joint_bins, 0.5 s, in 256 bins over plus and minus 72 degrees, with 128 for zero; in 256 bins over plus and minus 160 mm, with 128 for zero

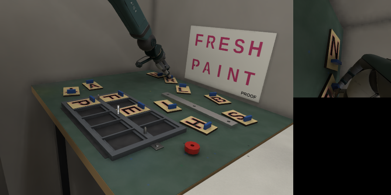R joints 31 112 24 -9 -49, 687 -401 22, 11 -60 -79, 99 10 7, 0, tips 16 40 124, 16 58 125, 7 44 70. Torso joints 914. Base. Camera -320 -415 285, 93 11 -36, 14 -99 5

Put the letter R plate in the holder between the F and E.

130 125 126 145 156 0 128 128 128 128 127 128 128 128 125 128 128 128 128
